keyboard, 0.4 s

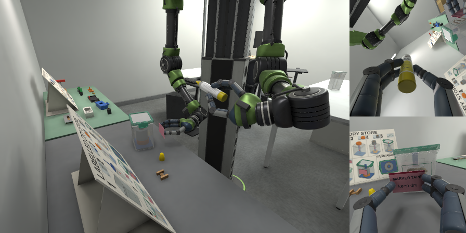R -51 388 756, -92 4 -38, -38 2 92, 54, tips 0 -35 146, 12 37 146, -12 37 147. L 115 146 526, -59 -21 78, -61 75 -26, 16, tips 0 17 144, 12 -17 146, -12 -15 146. Base. Camera 457, 0 39 92, 100 1 0

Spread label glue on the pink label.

R> a3 f1 w9 e1 j1 x4 L> x15
